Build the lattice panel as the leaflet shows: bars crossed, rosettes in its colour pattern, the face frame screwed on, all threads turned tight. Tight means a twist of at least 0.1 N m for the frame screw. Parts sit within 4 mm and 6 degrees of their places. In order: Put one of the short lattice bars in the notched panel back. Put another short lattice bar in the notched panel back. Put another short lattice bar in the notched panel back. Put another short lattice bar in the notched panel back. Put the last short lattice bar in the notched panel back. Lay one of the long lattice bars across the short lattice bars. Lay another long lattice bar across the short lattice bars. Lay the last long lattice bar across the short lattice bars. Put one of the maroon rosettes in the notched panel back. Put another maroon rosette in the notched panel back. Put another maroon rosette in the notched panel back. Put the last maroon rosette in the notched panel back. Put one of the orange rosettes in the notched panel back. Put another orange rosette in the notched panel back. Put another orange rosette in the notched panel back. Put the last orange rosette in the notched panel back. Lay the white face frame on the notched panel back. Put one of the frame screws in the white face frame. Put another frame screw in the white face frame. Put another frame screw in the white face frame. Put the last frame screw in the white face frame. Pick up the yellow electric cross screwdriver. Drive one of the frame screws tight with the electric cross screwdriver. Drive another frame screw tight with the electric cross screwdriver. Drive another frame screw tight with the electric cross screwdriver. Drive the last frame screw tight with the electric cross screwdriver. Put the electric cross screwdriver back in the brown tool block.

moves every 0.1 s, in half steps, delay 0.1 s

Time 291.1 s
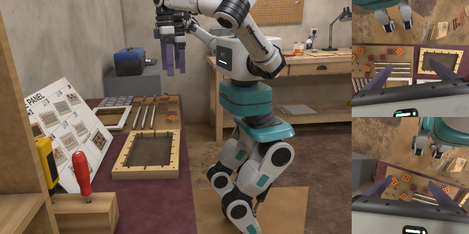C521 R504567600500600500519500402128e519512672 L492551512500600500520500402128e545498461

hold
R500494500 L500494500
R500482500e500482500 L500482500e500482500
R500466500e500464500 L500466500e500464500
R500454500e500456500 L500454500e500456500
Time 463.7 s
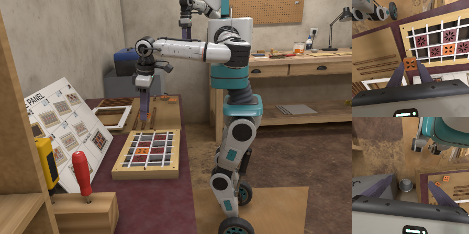C521 R516546671500600500478500402128e559492732 L468589487487598514494514401044e550531470

L505556449
L502544476498498501500
L499522492
hold
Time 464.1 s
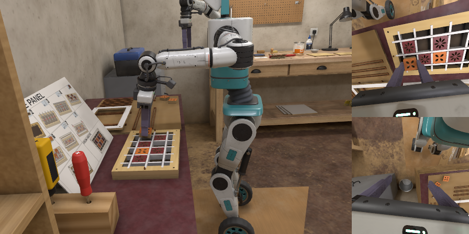C521 R516546671500600500478500402128e559492732 L469600477486598514497514401044e553531470

hold
L501500502
hold
L500504500
L500510500
L501510502
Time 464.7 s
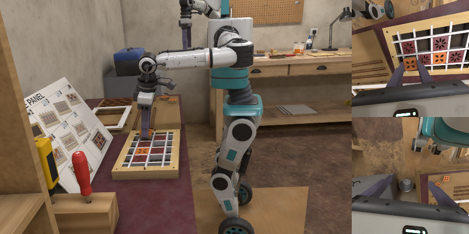C521 R516546672500600500478500402128e559492732 L469601477486598514497514401044e553531470

L504508499
L505506496
L503506497
L502508499499500496500
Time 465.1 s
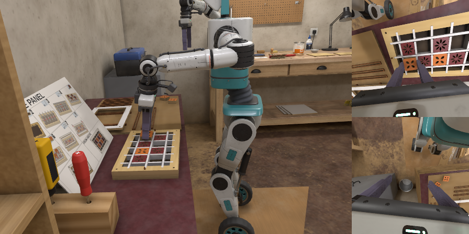C521 R516546672500600500478500402128e559492732 L470602476486598514497514401044e554531470

L498508501493500492500
L499508503485500486500
L497506503484500484500
L496506501487500488500
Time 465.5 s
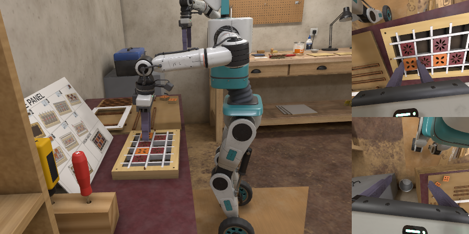C521 R516546672500600500478500402128e559492732 L470604477493600507498507400044e550530470

L498508501490500491500
L500508500494500494500
L498504501497500497500
hold
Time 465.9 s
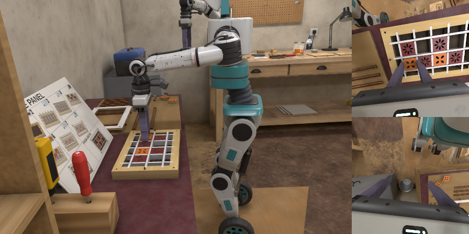C521 R516546672500600500478500402128e559492732 L469606477500600500498500400044e543528471

hold
L500500500500500500510
L500500500500500500509
hold
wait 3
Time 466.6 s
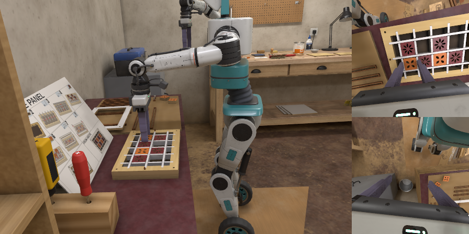C521 R516546672500600500478500402128e559492732 L469606477500600500498500400053e543528471

L501498502
L502492512
L505482526
L510470552
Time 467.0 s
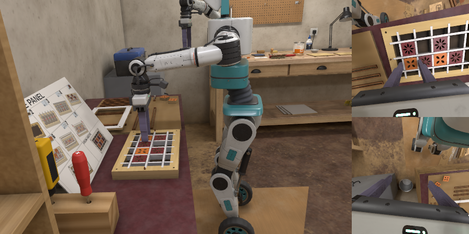C521 R516546671500600500478500402128e559492732 L469605478500600500498500400053e543528471

L515462578500502500508
L516460594
L518462600500502500500
L518464600502504499500
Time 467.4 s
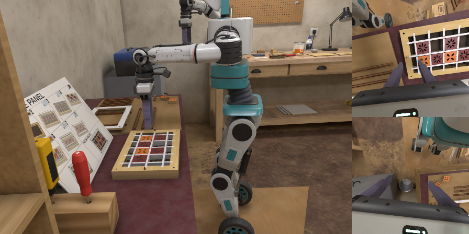C521 R516546672500600500478500402128e559492732 L472598493500600500497500400053e544528471

L519468602502504499500
L519472603502504499500
L520478605502504499500
L520484605502504499500
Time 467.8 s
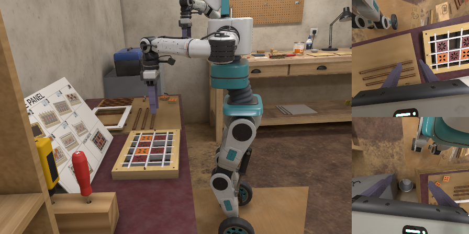C521 R516546672500600500478500402128e559492732 L476590518499600500494500400061e535526473

L522492605502504499500
Re500500500 L523498607502504499500e430478529
L523504607501504497500
L518502606502504499500
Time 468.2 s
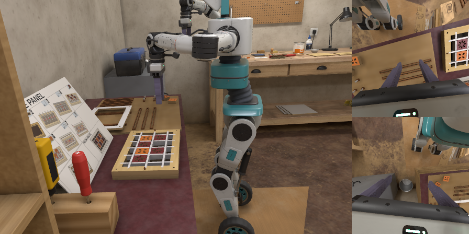C521 R516546671500600500478500402128e559492732 L480588538499600500492500400061e523523477

L521502607502504499500
L518496606502504499500e416472568
L518494606502504499500
L518492606502504499500
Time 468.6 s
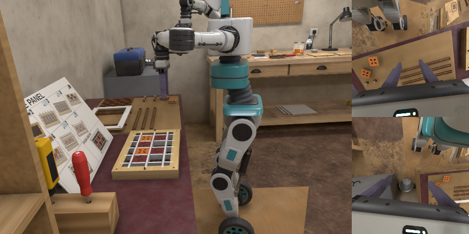C521 R516546671500600500478500402128e559492732 L484588562500600500489500401061e504518489

L519494608502504499500
L518504606
L518514604502502499500
L517534591502504499500e457502596
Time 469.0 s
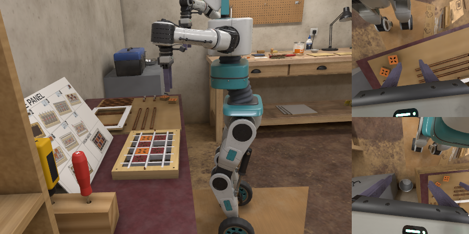C521 R516546671500600500478500402128e559492731 L488588585500600500486500401061e488514510

L516554575
L509554550
L504542524
L500524506
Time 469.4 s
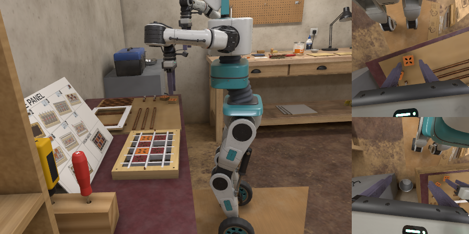C521 R516546672500600500478500402128e559492732 L491598602500600500485500401061e480518529

hold
hold
hold
L500516500
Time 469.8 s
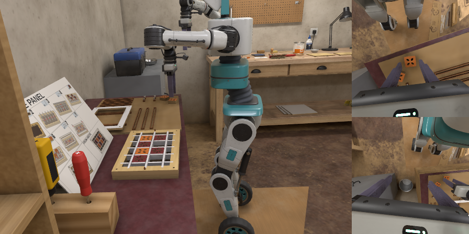C521 R516546672500600500478500402128e559492732 L491600602500600500485500401061e480518529

L500530500
L500536500500502500500
L500532500
L500520500
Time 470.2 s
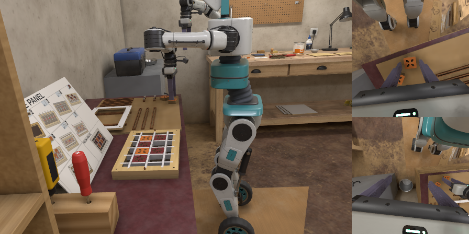C521 R516546672500600500478500402128e559492732 L491606602500600500484500401061e479522530

hold
hold
L500500500500500500460
L500500500500500500460
L500500500500500500460
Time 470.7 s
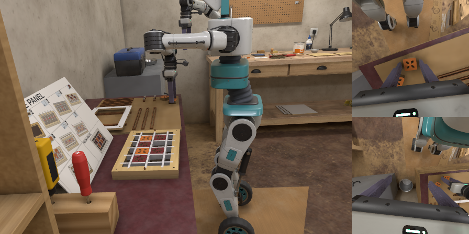C521 R516546672500600500478500402128e559492732 L491608602500600500484500401061e479523530

hold
L500500500500500500460
L500500500500500500490
L500498500500500500490
L500488500500500500490
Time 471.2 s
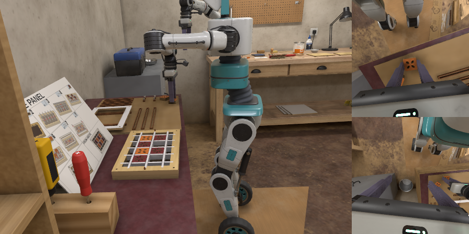C521 R516546672500600500478500402128e559492732 L491608602500600500484500401044e479523530

L499476498
L499468490
L498464477
L497458448
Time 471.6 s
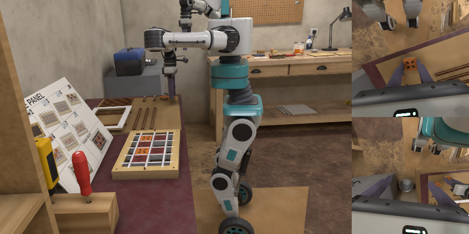C521 R516546672500600500478500402128e559492732 L491602601500600501484501401044e480521528

L493456420501498502500e535472413
L491456403
L491460397501498502500
L493466394503498501500
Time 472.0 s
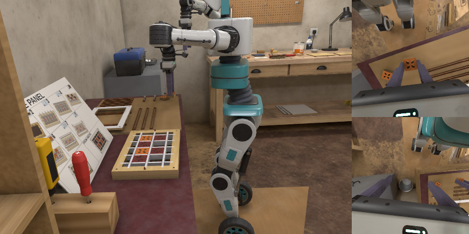C521 R516546671500600500478500402128e559492732 L490593583499600502485502401044e487516511

L493472394503498501500
L494480392501496502500
L493486390501496502500
L492494388501498502500
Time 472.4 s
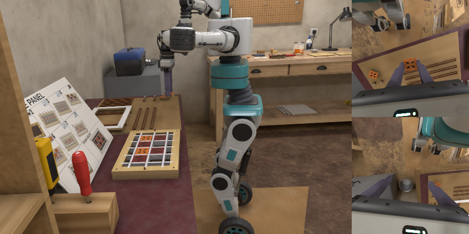C521 R516546671500600500478500402128e559492732 L488587560497600505487504401044e507518487

L492500388501498502500
L492504388501496504500
L491506389501496504500
L492506388501496504500e604536482
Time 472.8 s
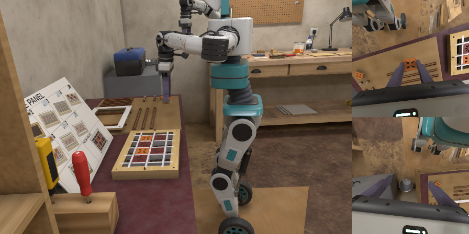C521 R516546671500600500478500402128e559492732 L487587536495600507489507401044e533526473

L492504388501496504500
L493504390501496504500
L492502388501496502500
L491498389501496502500
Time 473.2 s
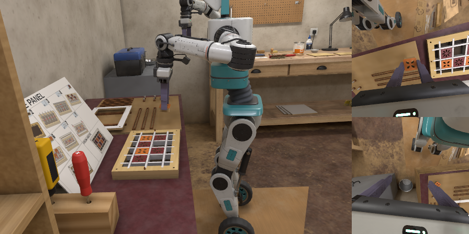C521 R516546672500600500478500402128e559492732 L486588509492599510492509401044e558533471

L491494389501496504500e542518504
L493492390501498504500e529516505
L491492391501498504500e516508503
L491490389501496504500e504502501
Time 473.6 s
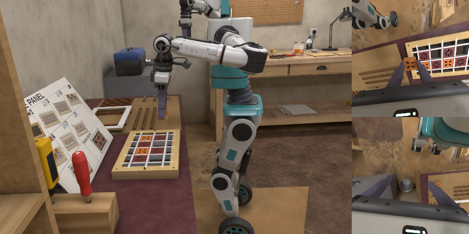C521 R516546671500600500478500402128e559492732 L485587485490599512494511401044e565536471

L489490389e497496499
L489494389501498502500e484492497
L489498389501498502500e478492497
L489506391499496503500e469492496
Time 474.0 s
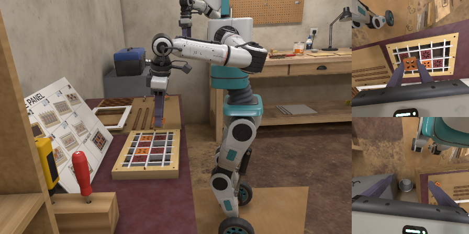C521 R516546672500600500478500402128e559492732 L483586464488598514495514401044e563535471

L489518396499496503500e465492497
L490542406
L492562422
L494558453498500501500
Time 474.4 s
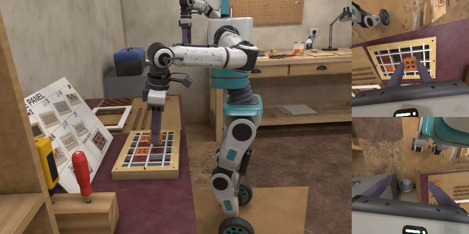C521 R516546671500600500478500402128e559492732 L482594441487598515497515401044e554533470

L495544479
L495522493
L497506499
hold
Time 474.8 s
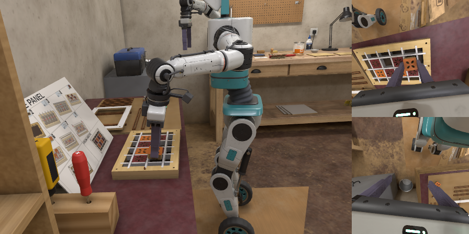C521 R516546672500600500478500402128e559492732 L482600438486598514497514401044e553533470

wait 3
L498500501
L496500501
hold
hold
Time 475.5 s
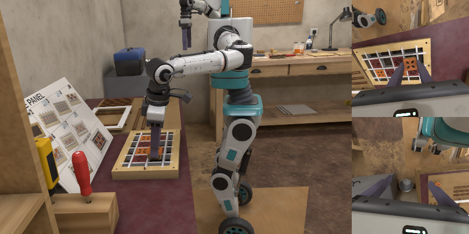C521 R516546672500600500478500402128e559492732 L481600438486598514497514401044e552533470

hold
L500502500
L502508499
L502510499500498500500
L504508499
